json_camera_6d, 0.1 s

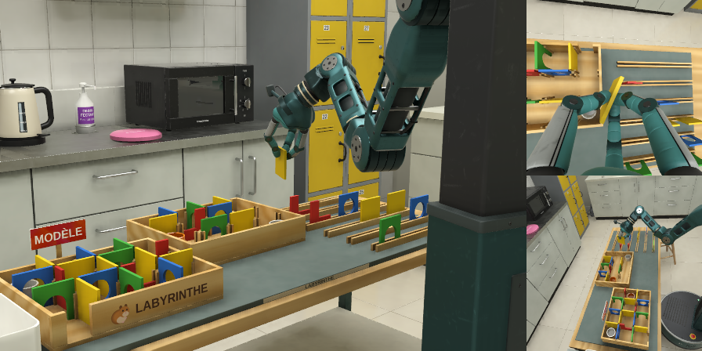R 49 -56 1628, -20 77 61, 97 5 26, 1, tips 0 -14 153, 4 3 151, -6 4 153. Base. Camera 486, 0 -98 -20
{"arm": {"position": [0.049, -0.056, 1.628], "rotation": [-0.166, -0.642, 0.749, 0.965, 0.049, 0.256], "gripper": 0.001, "thumb": [0.000, -0.014, 0.153], "index": [0.004, 0.003, 0.151], "middle": [-0.006, 0.004, 0.153]}, "base": [0.000, 0.000, 0.000]}

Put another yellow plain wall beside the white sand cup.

{"arm": {"position": [0.038, -0.037, 1.599], "rotation": [-0.319, -0.628, 0.710, 0.915, -0.008, 0.405], "gripper": 0.007, "thumb": [0.000, 0.003, 0.143], "index": [-0.013, -0.007, 0.139], "middle": [0.015, -0.009, 0.137]}, "base": [0.000, 0.000, 0.000]}
